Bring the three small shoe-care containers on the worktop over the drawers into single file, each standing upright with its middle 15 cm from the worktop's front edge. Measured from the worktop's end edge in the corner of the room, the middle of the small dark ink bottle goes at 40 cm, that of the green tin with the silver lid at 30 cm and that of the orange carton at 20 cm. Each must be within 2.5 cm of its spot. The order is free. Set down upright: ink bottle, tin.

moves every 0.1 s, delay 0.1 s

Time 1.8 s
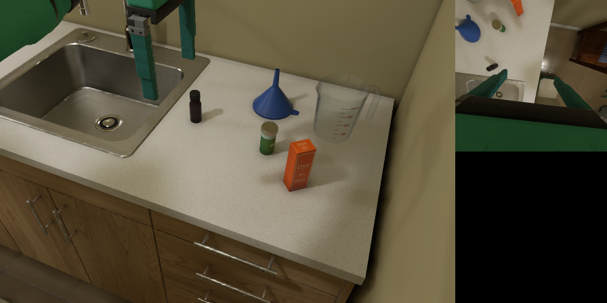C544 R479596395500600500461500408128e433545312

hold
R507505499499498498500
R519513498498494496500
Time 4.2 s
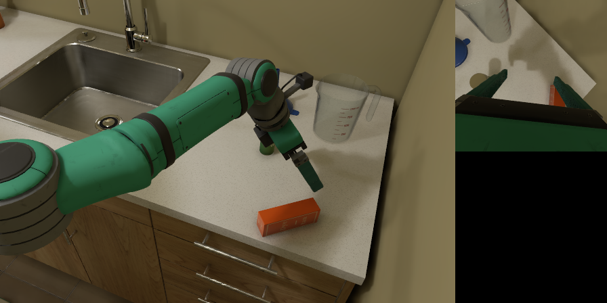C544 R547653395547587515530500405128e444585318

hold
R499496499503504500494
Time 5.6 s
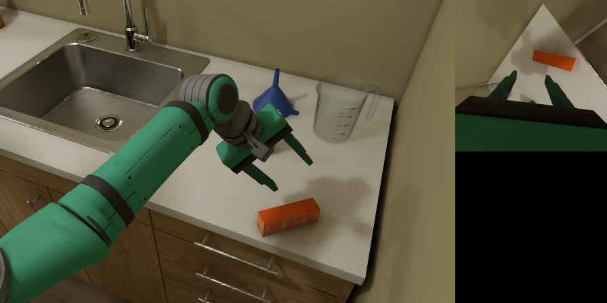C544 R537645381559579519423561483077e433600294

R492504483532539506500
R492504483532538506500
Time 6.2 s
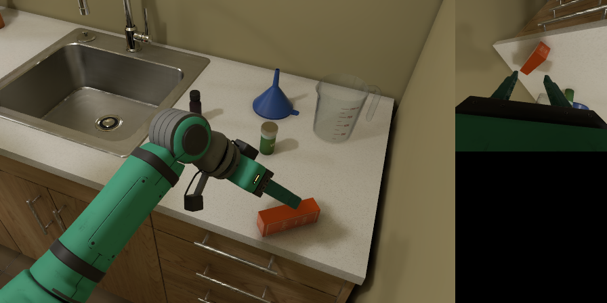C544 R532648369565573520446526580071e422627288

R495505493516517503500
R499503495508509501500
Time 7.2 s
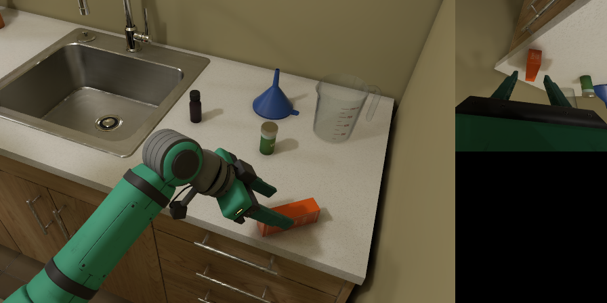C544 R532655366568571521471500596071e417640291

R511523503
R507515502500500500460
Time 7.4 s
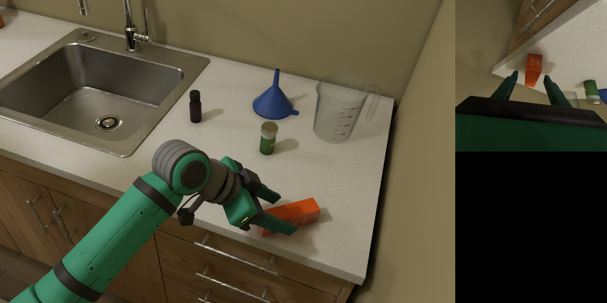C544 R535661367568571520471500596071e416642293

R503508501500500500460
R501504500500500500460
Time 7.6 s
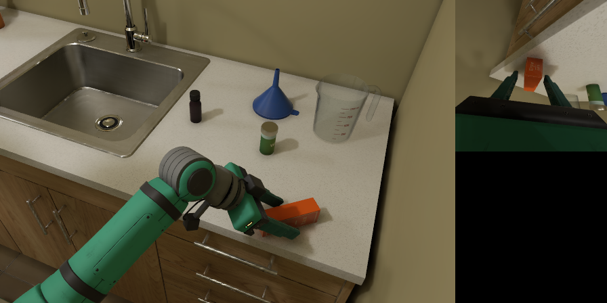C544 R537664367568571520471500596070e416643295

R500501500500500500462
R499501499
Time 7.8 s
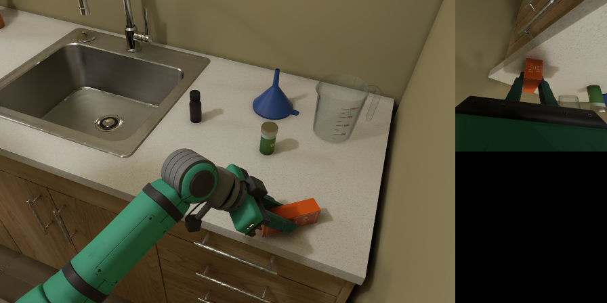C544 R537665367568571521471500596035e416643295

hold
hold
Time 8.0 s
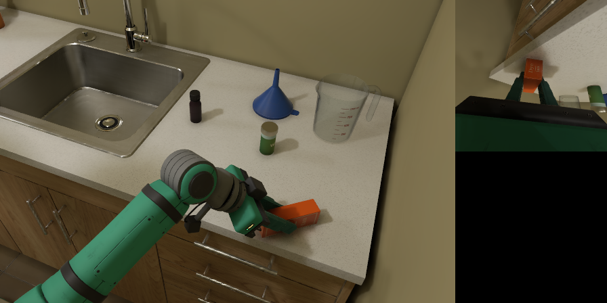C544 R537665367568571521471500596034e416643295

hold
hold
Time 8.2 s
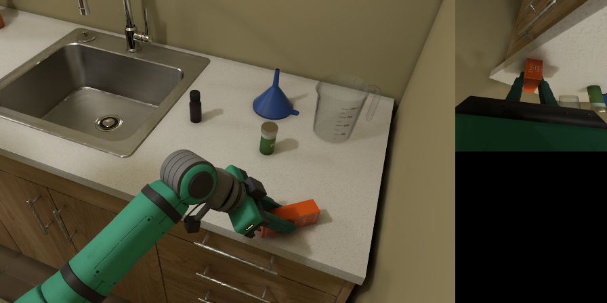C544 R537665367568571521471500596034e416643295

R501497502
R501493502499499500500
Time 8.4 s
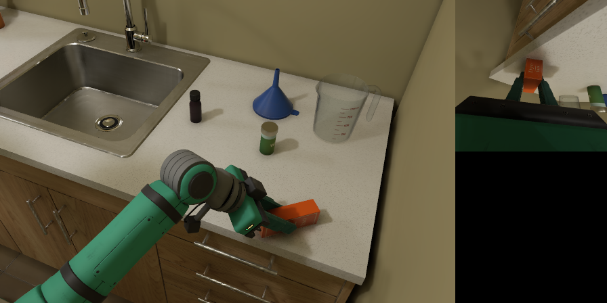C544 R537665367568571521471500596034e416643295

R500487501494493498500
R499484501487486496500
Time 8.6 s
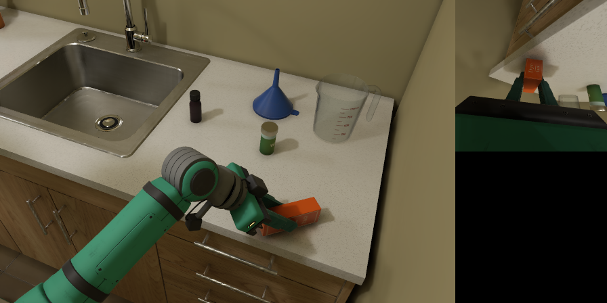C544 R537663368568571521467504594034e417641294

R500482500479478493500
R501481502473472491500
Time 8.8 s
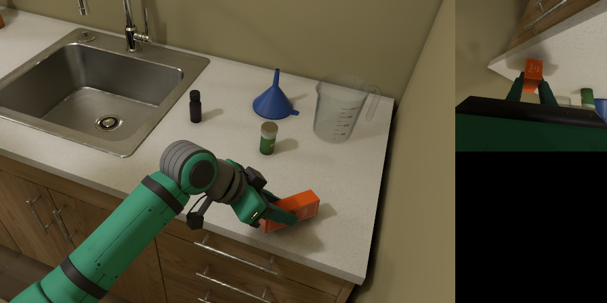C544 R537659368568571521453520586034e419635291

R502481503469468491500
R502483506467465491500
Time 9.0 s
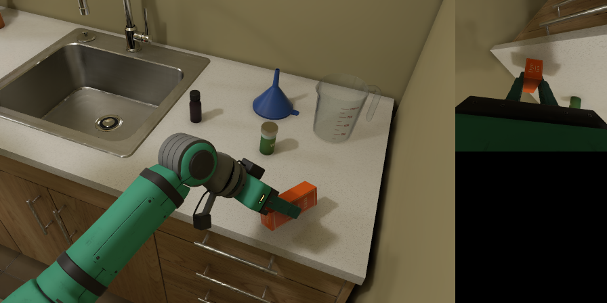C544 R537656369568570520441537572034e420631289

R502484509466464490500
R502486513466464490500
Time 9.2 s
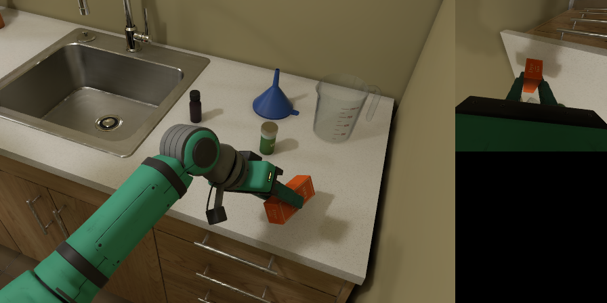C544 R538652370568571520429556542034e423621287

R502488516466464490500
R502490517467464490500
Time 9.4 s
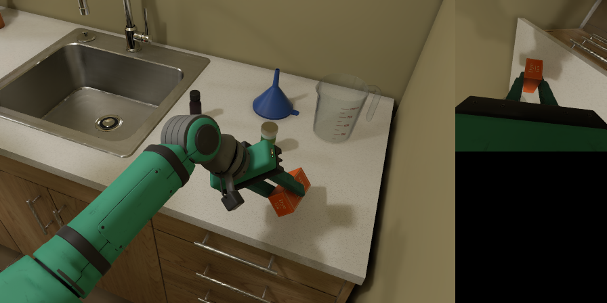C544 R538649373568571520427568506034e426611286

R503492518467464490500
R503493517466464490500
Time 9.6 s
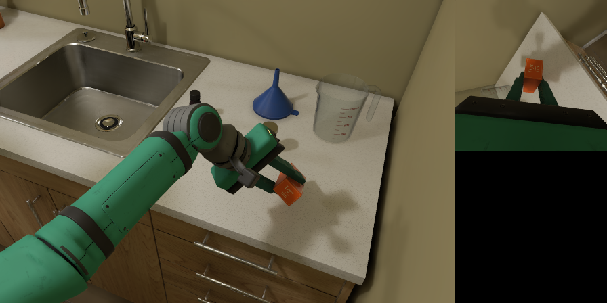C544 R539648377568571520436570469034e429601287

R503495518466464489500
R503497518466464489500
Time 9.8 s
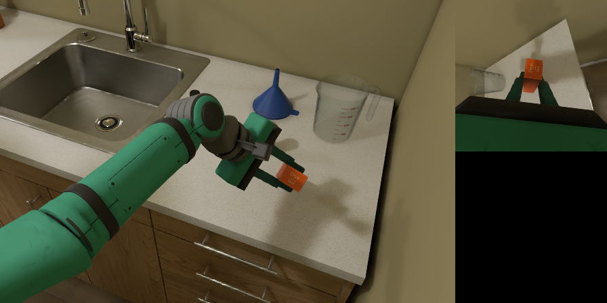C544 R540646381568571520454562436034e431592289

R503499518467465490500
R503500518469468491500e509473520
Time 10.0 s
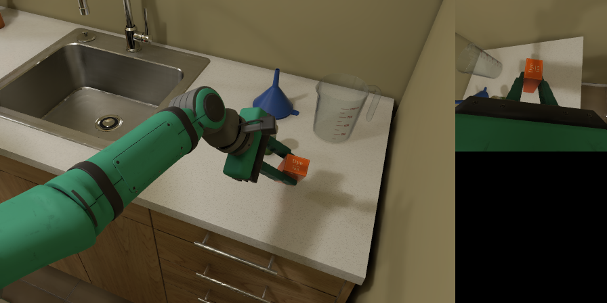C544 R540646385568570521479545413034e434584292

R503503516473472492500
R502506514477476493500
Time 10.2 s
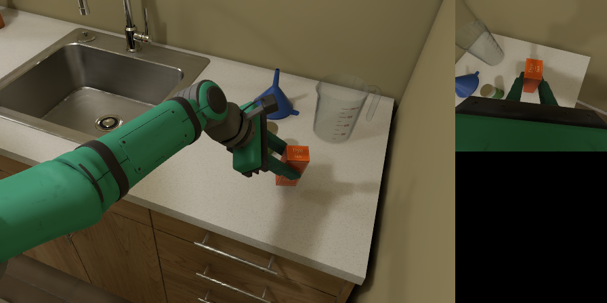C544 R541646389568571520503525403034e436578297

R502507508483482495500
R501507504488487497500
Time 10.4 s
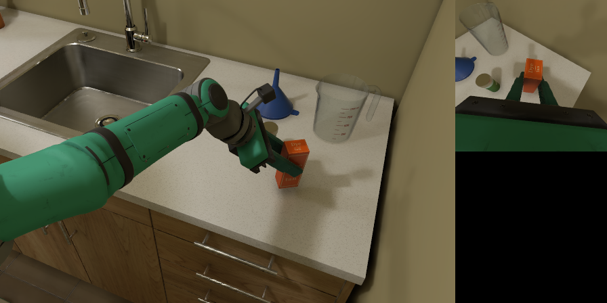C544 R541648391568571521521509403034e437574301

R500504500494493498500
R499501500498498499500
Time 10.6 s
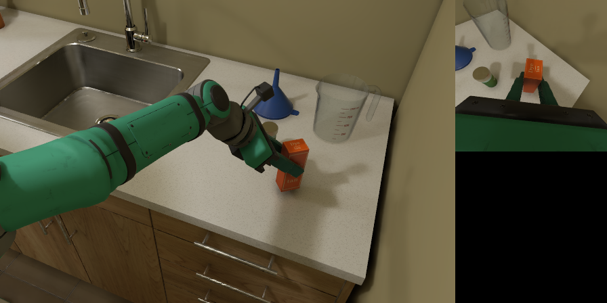C544 R542650392567571521529500404034e438572303

hold
hold
